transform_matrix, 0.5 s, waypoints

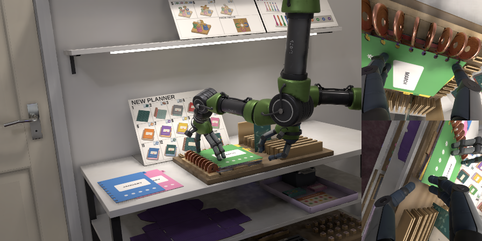R 340 149 854, 55 38 -74, 61 42 67, 26, tips 0 -22 146, 12 21 147, -12 21 146. L 510 300 845, 1 -21 -98, 99 14 -2, 126, tips 0 73 145, 12 -74 146, -12 -71 147. Base. Camera -796 1016 1295, 89 -41 -21, -43 -90 -8
right matrix: -0.570 0.608 0.553 0.340 0.822 0.421 0.384 0.149 0.001 0.673 -0.740 0.854; gripper: 0.026; thumb: 0.000 -0.022 0.146; index: 0.012 0.021 0.147; middle: -0.012 0.021 0.146
left matrix: -0.140 0.990 0.008 0.510 0.968 0.139 -0.211 0.300 -0.210 -0.022 -0.978 0.845; gripper: 0.126; thumb: 0.000 0.073 0.145; index: 0.012 -0.074 0.146; middle: -0.012 -0.071 0.147
base: 0.000 0.000 0.000

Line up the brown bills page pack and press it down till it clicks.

right matrix: -0.569 0.610 0.552 0.341 0.822 0.423 0.380 0.150 -0.002 0.670 -0.742 0.854
left matrix: -0.146 0.989 0.002 0.511 0.967 0.143 -0.213 0.307 -0.211 -0.029 -0.977 0.841; gripper: 0.112; thumb: 0.000 0.071 0.146; index: 0.012 -0.064 0.148
base: 0.000 0.001 0.000
